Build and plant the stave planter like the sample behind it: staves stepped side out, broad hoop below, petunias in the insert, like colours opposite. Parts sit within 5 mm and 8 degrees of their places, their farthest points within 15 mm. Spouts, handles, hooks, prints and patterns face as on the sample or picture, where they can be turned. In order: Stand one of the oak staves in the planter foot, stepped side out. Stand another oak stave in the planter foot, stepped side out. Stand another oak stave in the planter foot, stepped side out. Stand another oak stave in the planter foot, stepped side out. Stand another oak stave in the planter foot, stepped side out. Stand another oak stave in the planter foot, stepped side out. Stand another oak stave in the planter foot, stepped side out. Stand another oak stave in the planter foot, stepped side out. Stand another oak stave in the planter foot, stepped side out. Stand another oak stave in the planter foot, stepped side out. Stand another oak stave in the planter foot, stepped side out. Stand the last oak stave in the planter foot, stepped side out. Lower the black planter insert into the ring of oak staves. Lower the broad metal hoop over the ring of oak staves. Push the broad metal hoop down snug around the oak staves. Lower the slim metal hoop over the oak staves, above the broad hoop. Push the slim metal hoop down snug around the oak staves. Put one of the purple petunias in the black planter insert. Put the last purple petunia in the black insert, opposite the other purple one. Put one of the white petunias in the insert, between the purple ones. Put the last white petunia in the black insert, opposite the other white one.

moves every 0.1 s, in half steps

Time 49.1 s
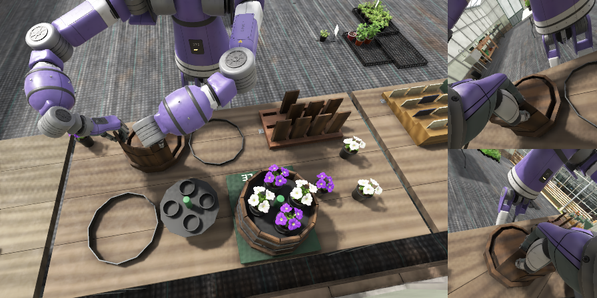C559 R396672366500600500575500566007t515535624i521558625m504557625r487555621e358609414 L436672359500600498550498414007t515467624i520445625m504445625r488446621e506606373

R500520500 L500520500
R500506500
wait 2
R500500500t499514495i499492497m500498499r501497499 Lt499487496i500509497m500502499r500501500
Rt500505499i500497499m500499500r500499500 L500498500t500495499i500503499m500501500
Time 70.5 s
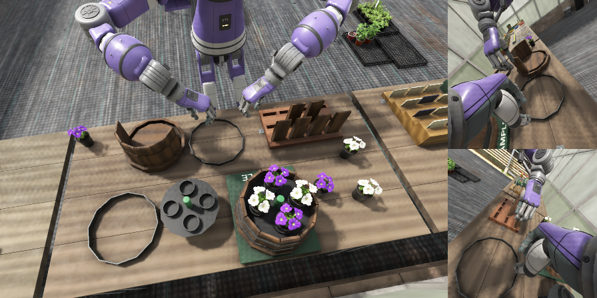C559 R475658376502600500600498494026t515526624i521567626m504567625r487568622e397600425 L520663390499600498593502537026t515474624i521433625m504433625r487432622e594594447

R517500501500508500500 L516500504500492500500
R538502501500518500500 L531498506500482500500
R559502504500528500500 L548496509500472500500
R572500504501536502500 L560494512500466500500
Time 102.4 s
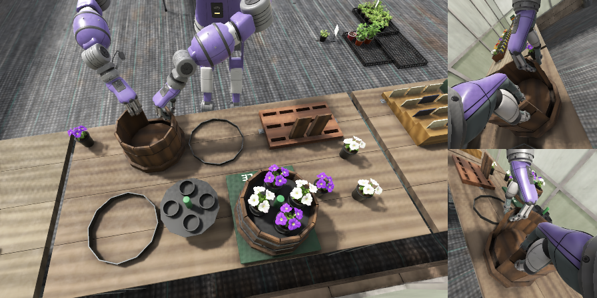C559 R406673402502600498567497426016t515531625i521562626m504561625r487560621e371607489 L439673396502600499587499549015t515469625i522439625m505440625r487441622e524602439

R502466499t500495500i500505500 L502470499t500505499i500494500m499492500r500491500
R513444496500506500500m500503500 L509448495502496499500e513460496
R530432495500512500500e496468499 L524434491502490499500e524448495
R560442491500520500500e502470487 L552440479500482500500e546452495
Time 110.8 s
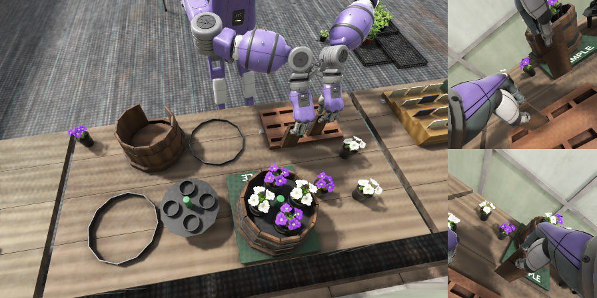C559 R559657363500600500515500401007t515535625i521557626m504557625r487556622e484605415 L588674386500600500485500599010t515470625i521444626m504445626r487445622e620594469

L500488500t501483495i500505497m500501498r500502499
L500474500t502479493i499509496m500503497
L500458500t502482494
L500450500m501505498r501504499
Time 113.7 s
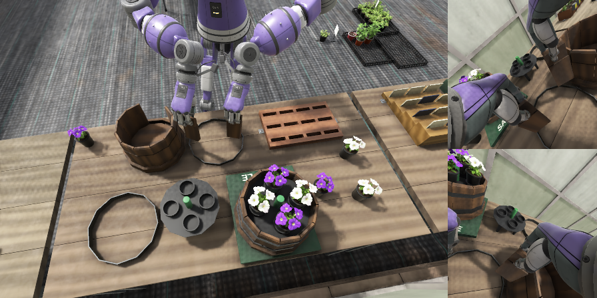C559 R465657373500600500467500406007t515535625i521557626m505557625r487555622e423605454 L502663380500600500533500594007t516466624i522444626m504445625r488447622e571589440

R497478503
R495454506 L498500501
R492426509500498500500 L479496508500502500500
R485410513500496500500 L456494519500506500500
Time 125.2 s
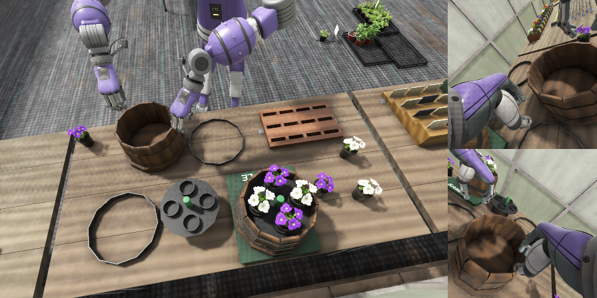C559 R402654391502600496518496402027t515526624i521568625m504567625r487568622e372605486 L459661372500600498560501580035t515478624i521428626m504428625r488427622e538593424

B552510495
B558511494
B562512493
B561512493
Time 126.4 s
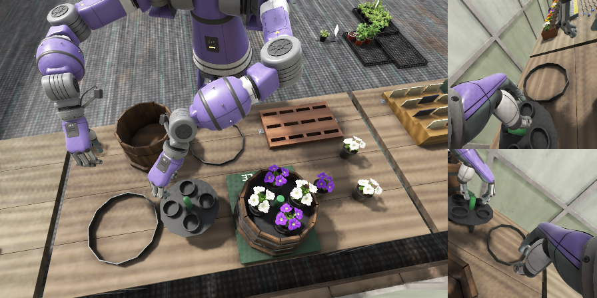C559 R395655338502600497514497401027t515526624i521568625m504567625r487568622e369605435 L451662316500600499563500578035t515478624i521428626m504428625r488427622e532593366

hold
hold
hold
hold
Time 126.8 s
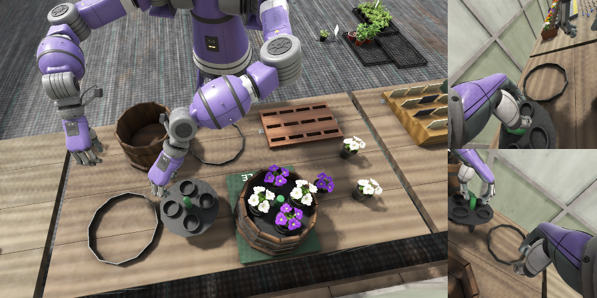C559 R395655338502600497514497401027t515526624i521568625m504567625r487568622e369605435 L451662317500600499563500578035t515478624i521428626m504428625r488427622e532593367

hold
L514502490500502500500
L530504475
L548508459500504500500
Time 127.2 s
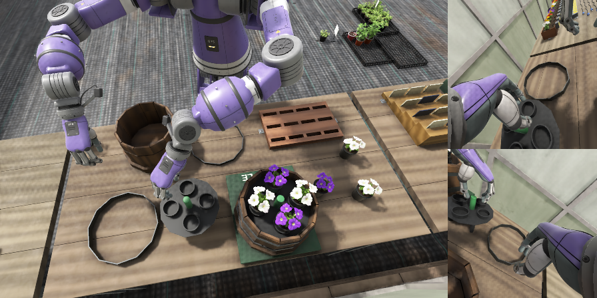C559 R394655338502600497514497401027t515526624i521568625m504567625r487568622e369605435 L454662314501600499564500577035t515478624i521428626m504428625r488427622e534594367

L556512455501506502500
L545514462
L527514478500502500500
L512508490
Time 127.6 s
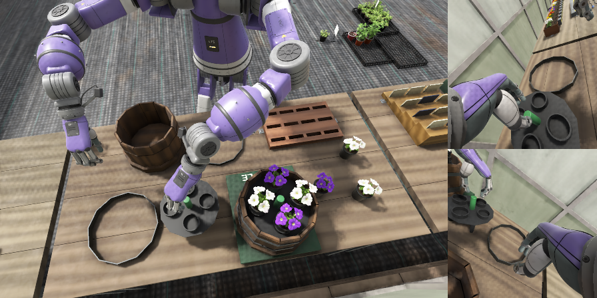C559 R395655338502600497514497401027t515526624i521568625m504567625r487568622e369605435 L463665306500600500566500575035t515478624i521428626m504428625r488427622e538598367

hold
L499500498
hold
hold
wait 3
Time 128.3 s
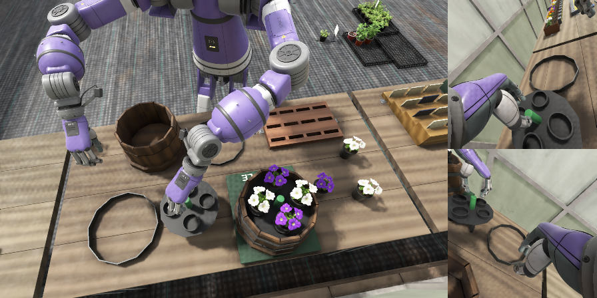C559 R395655338502600497514497401027t515526624i521568625m504567625r487568622e369605435 L464665306500600500566500575035t515478624i521428626m504428625r488427622e538598367

L499500502
hold
hold
hold
L502512501
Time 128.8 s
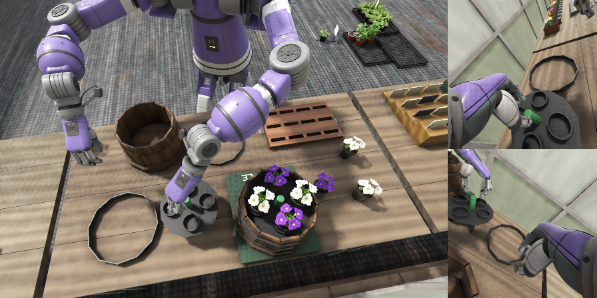C559 R395655338502600497514497401027t515526624i521568625m504567625r487568622e369605435 L463665306500600500566500575035t515478624i521428626m504428625r488427622e538598367

L502528501
L502538501e492516500
L500540500t500496500i500504500m500503500r500503500e490516501
L500534500t500494500i500507500m500505500r500505500e492516500
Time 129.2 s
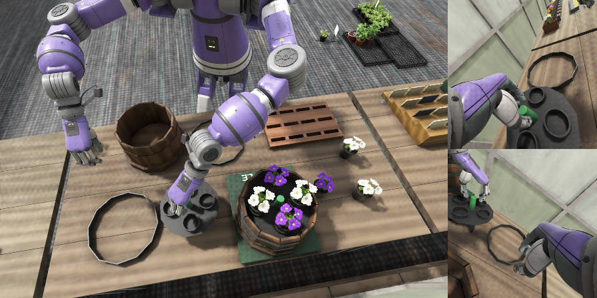C559 R395655338502600497514496401027t515526624i521568625m504567625r487568622e369605435 L464672306500600500566500575034t515478624i521429626m504428625r488427622e537601367

L500526500t500494500m500505500r500505500
L500510500t500495500i500507500m500505500r500505500
Lt500496500i500507500m500505500r500505500
Lt500496500i500507500m500505500r500505500
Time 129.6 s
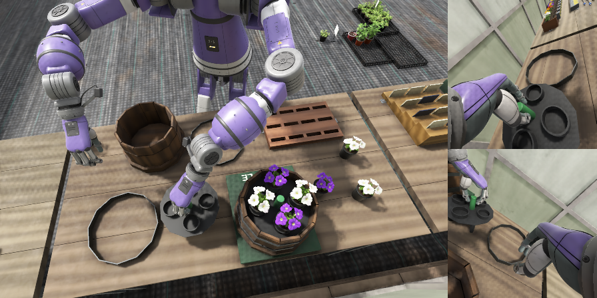C559 R395655338502600497514497401027t515526624i521568625m504567625r487568622e369605435 L464676306500600500566500575020t515471625i521438626m504435626r488434622e536603367

Lt500496500i500507500m500505500r500505500
Lt500501500i500502499m500505500r500505500
L500500500502500499500t500498500i500504499m500501500r500506500
Lt500493498i500506498m500501499r500508500
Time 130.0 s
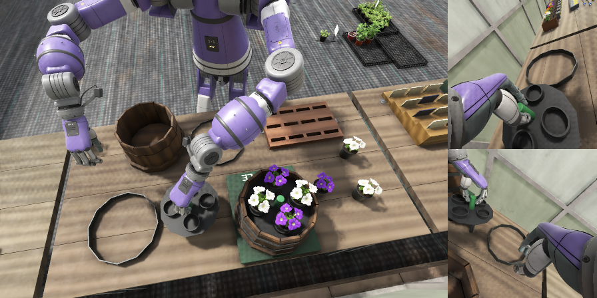C559 R394655338502600497514497401027t515526624i521568625m504567625r487568622e369605435 L464676306500600500566500575017t515472625i521440626m504439626r488441622e536603367

L500498500t501487497i500508498m500501499
L500488500t501489497
L500474500m500502499
L500468500t501490497m500503498
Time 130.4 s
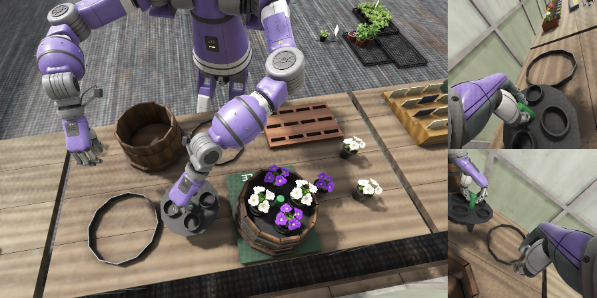C559 R395655338502600497514497401027t515526624i521568625m504567625r487568622e369605435 L464673306500600500566499575014t515469625i522441626m504438626r488447622e537602367

L500472500t501489497i499508497m500504498
L500482500t501488496i499509497
L500492500
hold
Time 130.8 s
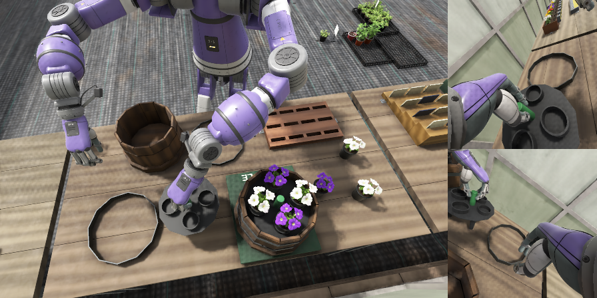C559 R394655338502600497514497401027t515526624i521568625m504567625r487568622e369605435 L464669306500600500566500575014t515469624i522442626m504438625r488447622e538600367

Lt502488497
R498500499 L499496502
R488500495 L491478511
R476500490 L480458525
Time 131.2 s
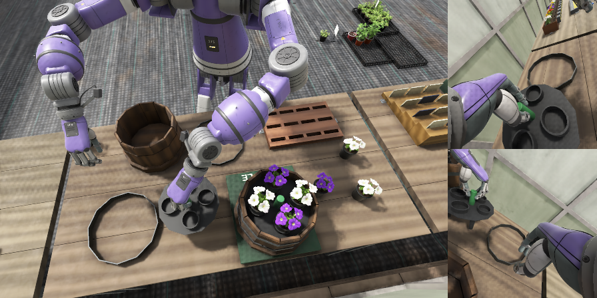C559 R394655337502600497514497401027t515526624i521568625m504567625r487568622e369605435 L463668307500600500566500575014t515469624i522442626m504438625r488447622e538599367

R473500487 L469434538e504454499
R478500490 L460418549e500444500
R488498495 L455414555e494444502
L455418559e490448503
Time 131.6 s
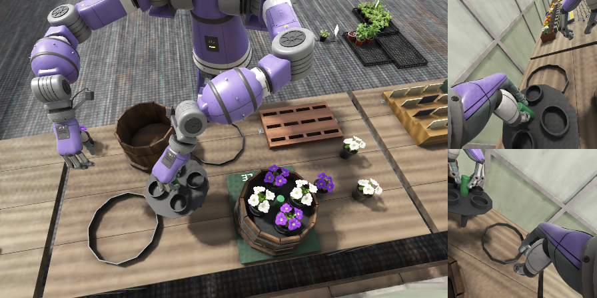C559 R389655335502600497514497401027t515526624i521568625m504567625r487568622e370605434 L455652317500600500566500575014t515469624i522442626m504438625r488447622e538588367

R500500500 L452422564e485450504
L451426566e479452506
L450436571500502500500
R500502500 L446444578500504500500
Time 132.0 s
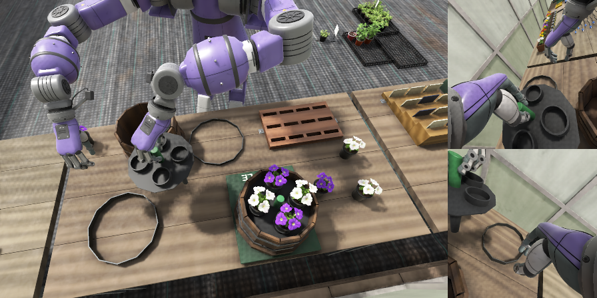C559 R389655335502600497514497401027t515526624i521568625m504567625r487568622e370605434 L445636332500600500566500575014t515469624i522442626m504438625r488447622e534578368

L447456584500506500500
L447464588500506500500
L448476592502508499500e457470510
L446484595502510499500e453472511
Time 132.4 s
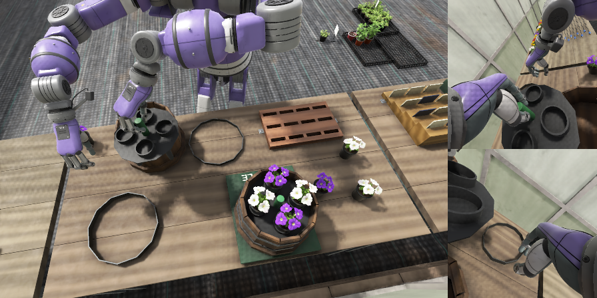C559 R389655335502600497514497401027t515526624i521568625m504567625r487568622e370605434 L433628351500600500570500572014t515469624i522442626m504438625r488447622e526571370

L451494596500508500500e449484511
L451504597500508500500e445490512
L452514593e442492515
L458530583502504499500e441504513
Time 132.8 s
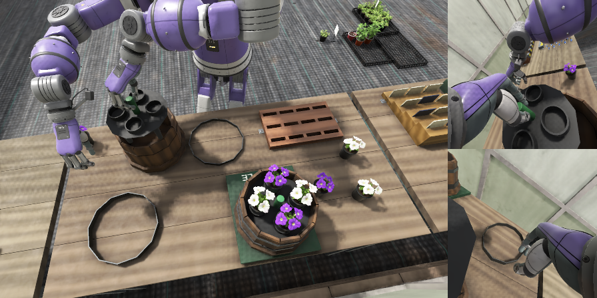C559 R389655335502600497514497401027t515526624i521568625m504567625r487568622e370605434 L422629372500600500574500568014t515469624i522442626m504438625r488447622e514568373

L472548554e457522504
L487566527e472532498
L498572507e486538494
L500570500e490542493
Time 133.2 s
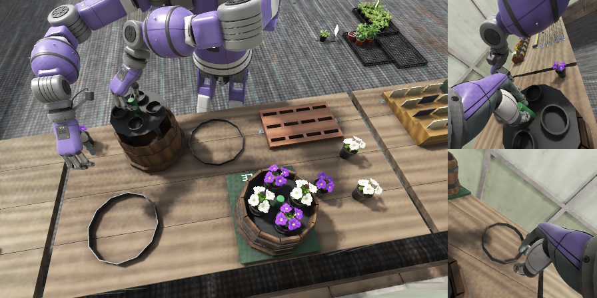C559 R389655335502600497514497401027t515526624i521568625m504567625r487568622e370605434 L418642380501600500574499567014t515469624i522442626m504438625r488447622e507575373

L502560499e492536494
L502544499e495524497
L500522500
hold
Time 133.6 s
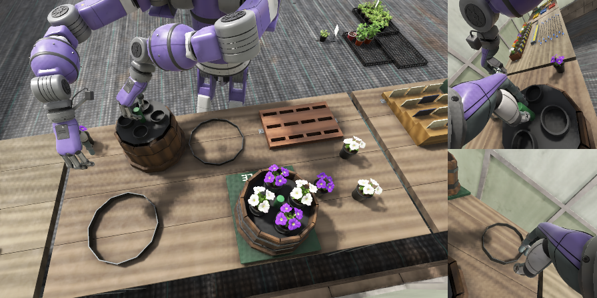C559 R389655335502600497514496401027t515526624i521568625m504567625r487568622e370605434 L418652380500600500574499567014t515469624i522442626m504438625r488447622e505580372

hold
hold
hold
hold
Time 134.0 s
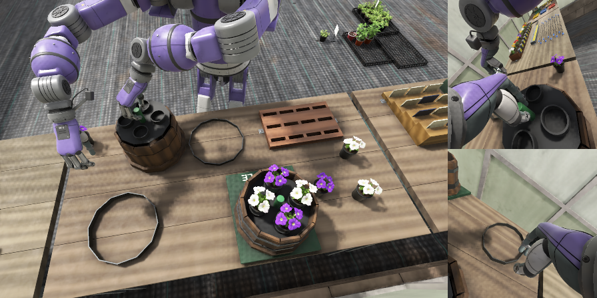C559 R389655335502600497514497401027t515526624i521568625m504567625r487568622e370605434 L418653380500600501574499567014t515469624i522442626m504438625r488447622e505581372

hold
R499500502
hold
hold
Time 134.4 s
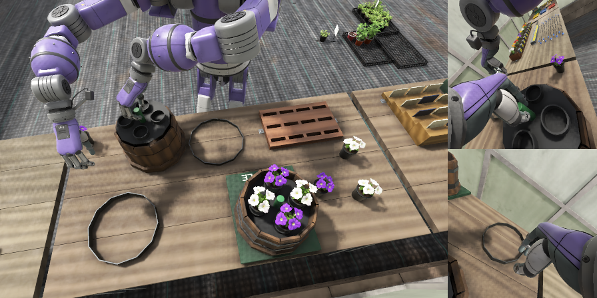C559 R389655336502600497514497401027t515526624i521568625m504567625r487568622e370605434 L419652380500600501574499567014t515469624i522442626m504438625r488447622e505581372

hold
L500504500498502501500
L499510498498504501500
L500516500
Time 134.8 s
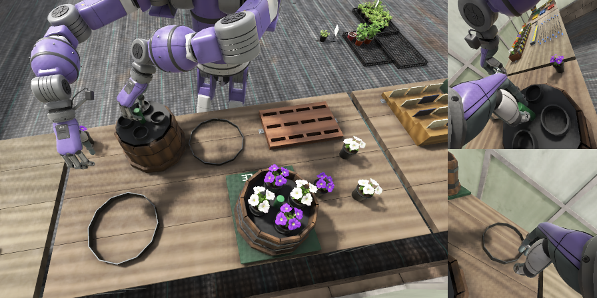C559 R389655336502600497514497401027t515526624i521568625m504567625r487568622e370605434 L418654380500600500575500566014t515469624i522442626m504438625r488447622e505581372

L500520500
L500528500
L500536500m501505498
L500540500
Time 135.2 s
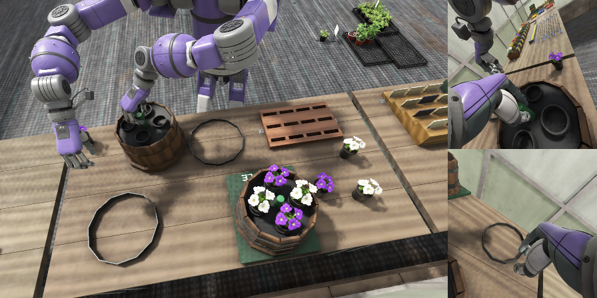C559 R389655336502600497514497401027t515526624i521568625m504567625r487568622e370605434 L418660380500600500576500566014t515469624i522442626m504438625r488447622e504586372

L500540500e492522500
L500530500e494514502
L500518500
L500506500
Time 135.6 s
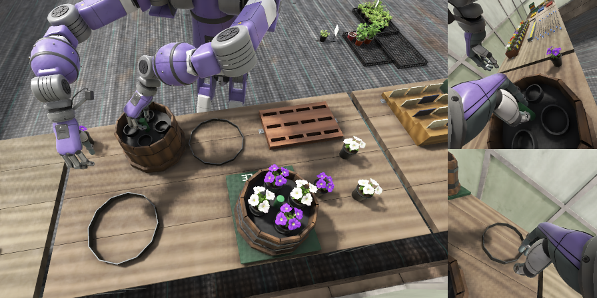C559 R389655336502600497514496401027t515526624i521568625m504567625r487568622e370605434 L418667380500600500575500566014t515469625i522442626m504438625r488447622e503590372

L500502500
hold
hold
R509512495501504498500 Lt501494498i499504498m500502499
R518528491502510493500 L500498500t500499500i500500501m500500501
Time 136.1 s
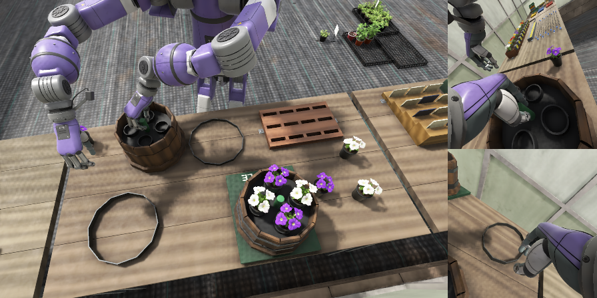C559 R389656335503600497513497401027t515526624i521568625m504567625r487568622e370605433 L418667380500600500575500566014t516469625i522442626m504439625r488447622e503590372

R531548485501516489500 Lt500501500i500499500m500499500r500499500
R540562480500520487500 Lt500501500i500498500m500498500r500498500
R542566479502520487500 L500498500t500502499i500498499m500498499r500497500
R538558481500520487500 L500490500t500502500i500497500m500497500r500496500
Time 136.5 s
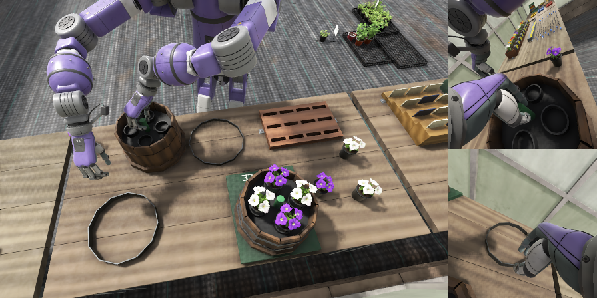C559 R398668331512599498499498400027t515526624i521568625m504567625r487568622e374612429 L418667380500600500575500566018t515471625i522440626m504437625r488445622e503590372

R529542485500514492500 L500466500t500507500i500489500m500492500r500487500
R519526492501508496500 L505446494t500510500i500486499m500489500r500482500
R508512498 L523452470503494503500t500507500m500492500e536466489
R502504499499502498500 L544468443508488506500r500491500e562478484
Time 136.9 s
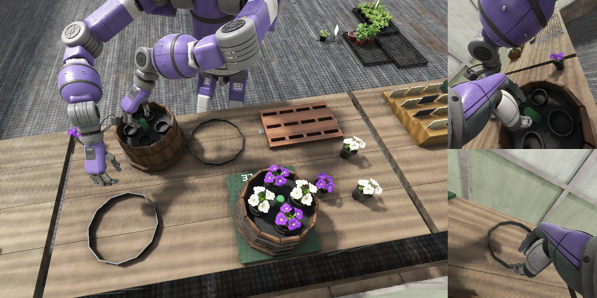C559 R402675329516599497492499400027t515526624i521568625m504567625r487568622e377615426 L420658377499600500574501567039t515480624i522427625m504426625r488428622e507584371

L559494424508484506500i499499500r500497500e575498480
L564510413506484507500e578510483
L566530412506484507500e575524486
L565528415504482507500e569522493
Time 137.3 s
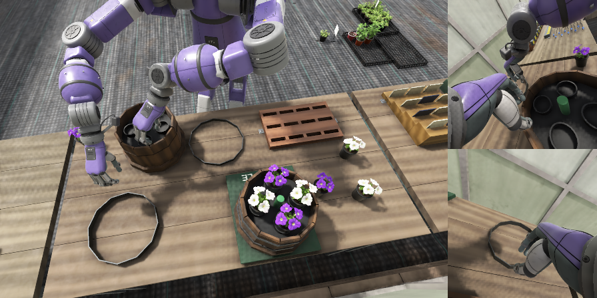C559 R402675329517599497491498400027t515526624i521568625m504567625r487568622e377616427 L433659359493600505566500575040t515481625i521426625m504426625r488425622e524586367

L564538421506482507500
L563546421506484507500
L559552423504484507500
L557558425504484507500e540538503
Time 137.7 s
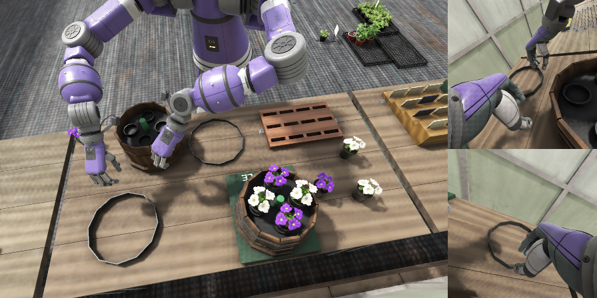C559 R402675329517599497491498400027t515526624i521568625m504567625r487568622e377616427 L447669342487599508556500583040t515481625i521426625m504426625r488425622e536593367

L557562429504484507500e532536503
L551558433502486508500e524536505
L537544450502490506500
L525528466501494504500
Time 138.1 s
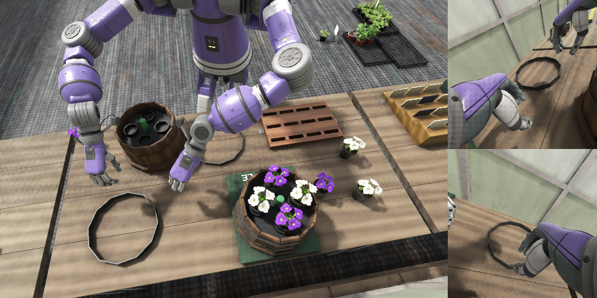C559 R402674329517599497491498400027t515526624i521568625m504567625r487568622e377615427 L457681328482598510547500588040t515481625i521426625m504426625r488425622e542601368

L511516486
hold
hold
hold
Lt500503500i500495501m500504498r500501499
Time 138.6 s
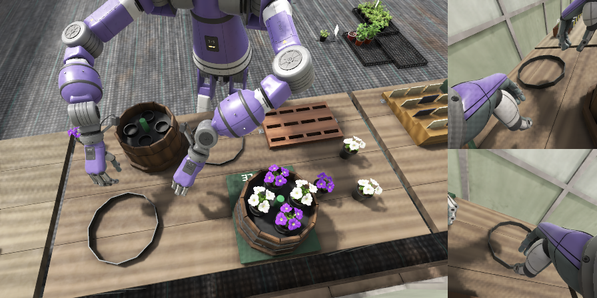C559 R402675329517599497491498400027t515526624i521568625m504567625r487568622e377615427 L459683326481598510546500589040t515481625i521426625m504426625r488425622e542602368

Lt500513501i498485502m500517488r500514494
Lt500523500i496476500m501529468r501530476
Lt500527498i495475497m502524458r502532458
Lm502512465r499518456
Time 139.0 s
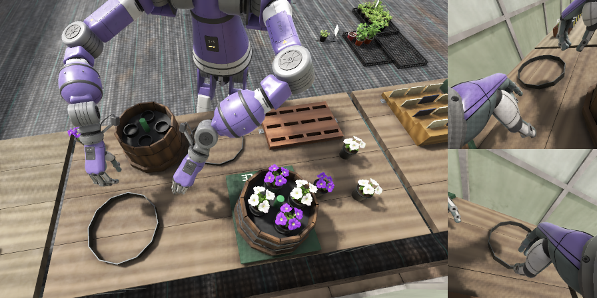C559 R402675329517599497491498400027t515526624i521568625m504567625r487568622e377615427 L458683326481598510546500589059t515502625i517402626m505454594r489455597e542602368

Lt500510498r500504472
Lm500500493r501501490
Lm500500497r501500495
hold
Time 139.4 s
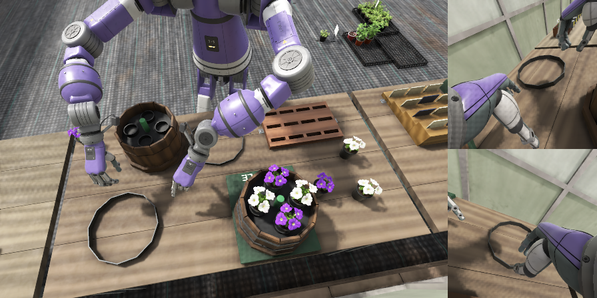C559 R402675329517599497491498400027t515526624i521568625m504567625r487568622e377615427 L458683326481598510546500589072t515512623i515395624m506456575r489460569e542602368

hold
hold
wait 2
Rt500493501i500508502m500493496r501497499
Rt499480502i498522502m501480481r501483488
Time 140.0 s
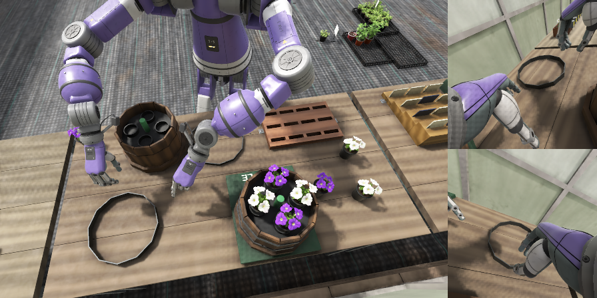C559 R402675329517599497491498400030t515522625i521573627m505563622r488566621e377615427 L458683326481598510546500589071t515512623i515395624m506456574r490460567e542602368

Rt500469500i496531499m501477464r502473469
Rt500470497i495528496m500485459r502478456
Rt500480496i498517496m501495471r502490462
Rt500490498i498507498m501500486
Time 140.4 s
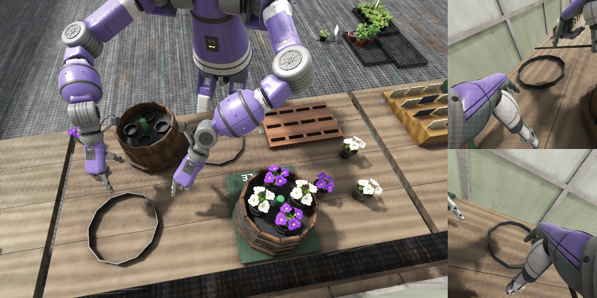C559 R402675329517599497491498400069t515490623i516604624m506543578r490540573e377615427 L458683326481598510546500589071t515512623i515395624m506456574r490460567e542602368

Rr500499492
Rm500500498r500500495
Rr500501496
hold
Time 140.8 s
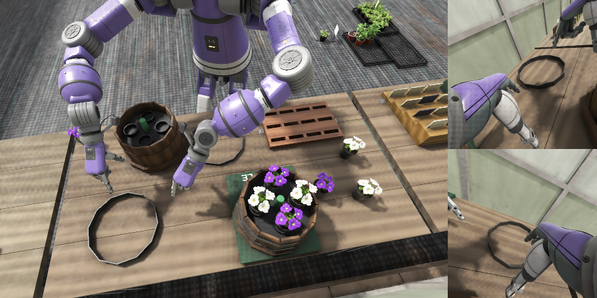C559 R402675329517599497491498400072t515487623i515606624m506543575r490540566e377615427 L458683326481598510546500589071t515512623i515395624m506456574r490460567e542602368

B500499500
B502496501
B504491503
B507486505
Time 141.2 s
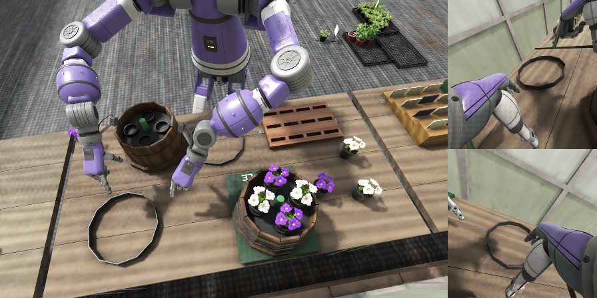C559 R401674328516599497492498400072t515487623i515606624m506543574r490540566e375615426 L457682326481598510546500589071t515512623i515395624m506456574r490460567e540602368

B510481506
B512476507
B513472509
B515470510
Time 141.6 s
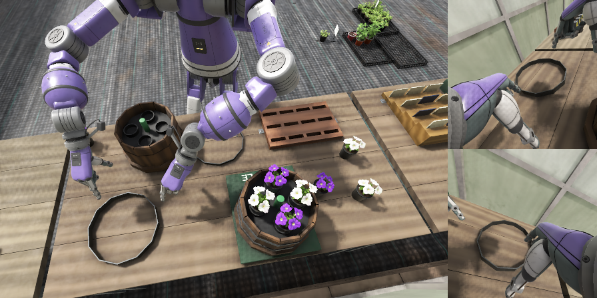C559 R392675324517599497494498400072t515487623i515606624m506543574r490540566e365615421 L448683322480598509544500590071t515512623i515395624m506456574r490460567e532602367

B517467510
B518465511
B518464512
B518464512
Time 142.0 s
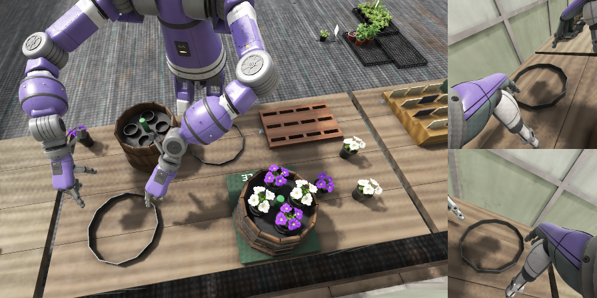C559 R380675317517599498498498400072t515487623i515606624m506543574r490540566e350615414 L436683317480598509541500591071t515512623i515395624m506456574r490460567e519602365

B518463511
B518464511
B517466511
B516469510
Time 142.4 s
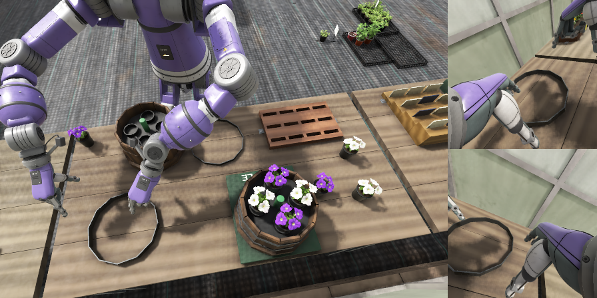C559 R368675310517599499501498400072t515487623i515606624m506543574r490540566e335615405 L424683312480598508537500593071t515512623i515395624m506456574r490460567e505602362

B514473509
B512476508
B510480506
B508484505
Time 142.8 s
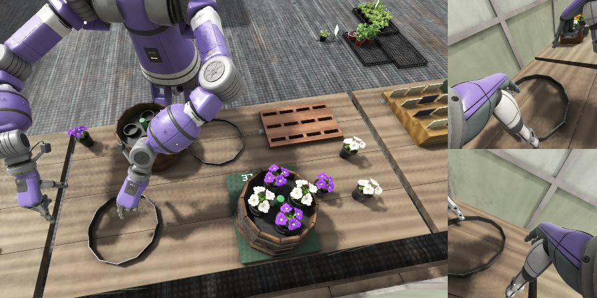C559 R360675305517599499503498400072t515487623i515606624m506543574r490540566e324615399 L417683309480598507535500594071t515512623i515395624m506456574r490460567e495602360

B505490503
B502495502
hold
hold
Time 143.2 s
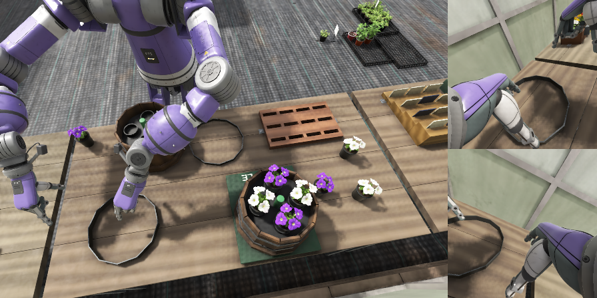C559 R359675304517599499504498400072t515487623i515606624m506543574r490540566e322615397 L415683308480598507535500594071t515512623i515395624m506456574r490460567e493602360

hold
hold
hold
hold
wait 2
